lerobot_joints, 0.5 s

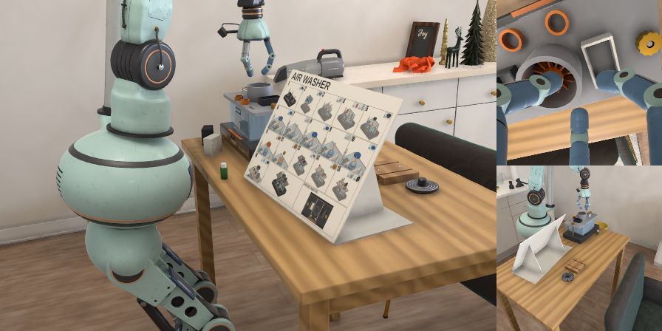R joints -30 2 120 -6 51 -8, 315 180 226, 0 -1 -100, 74 67 0, 36, tips 0 -26 146, 23 13 146, -22 13 146. Torso joints 259. Base. Camera -182 -1335 496, 28 90 -34, 95 -31 -4
{"j1.pos": -30.1, "j2.pos": 1.6, "j3.pos": 120.1, "j4.pos": -6.1, "j5.pos": 51.0, "j6.pos": -8.2, "grip.pos": 25, "thumb_x.pos": 0.0, "thumb_y.pos": -26.1, "thumb_z.pos": 146.3, "index_x.pos": 22.9, "index_y.pos": 12.8, "index_z.pos": 146.4, "middle_x.pos": -22.3, "middle_y.pos": 13.2, "middle_z.pos": 146.4, "t1.pos": 259.4, "forward.pos": 0.0, "left.pos": 0.0, "turn_left.pos": 0.0}

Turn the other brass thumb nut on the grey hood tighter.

{"j1.pos": -36.8, "j2.pos": 5.8, "j3.pos": 115.6, "j4.pos": -6.9, "j5.pos": 51.6, "j6.pos": -51.1, "grip.pos": 26, "thumb_x.pos": 0.0, "thumb_y.pos": -25.6, "thumb_z.pos": 146.3, "index_x.pos": 22.9, "index_y.pos": 12.9, "index_z.pos": 146.4, "middle_x.pos": -22.1, "middle_y.pos": 13.4, "middle_z.pos": 146.4, "t1.pos": 259.4, "forward.pos": 0.0, "left.pos": 0.0, "turn_left.pos": 0.0}
